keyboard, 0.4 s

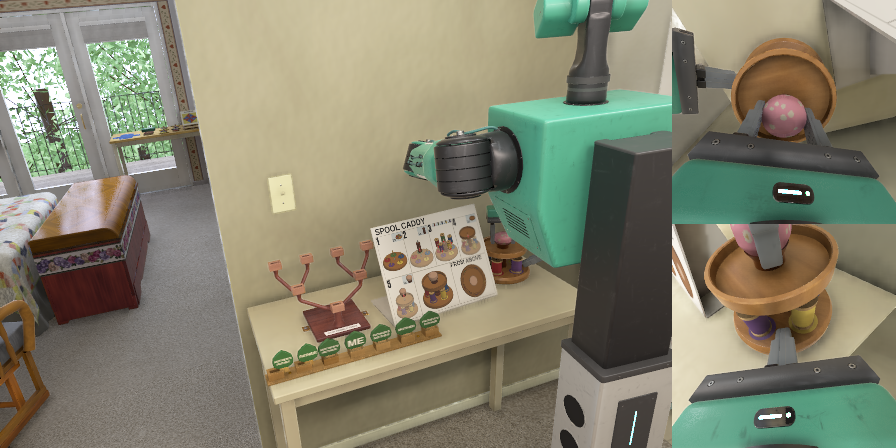R 586 809 1481, -80 54 26, 29 -2 96, 0. L 510 725 1503, 0 100 1, -99 0 17, 56. Base. Camera 849, -3 38 92, 100 9 0

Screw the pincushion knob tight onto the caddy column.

L> a1 e35 x9
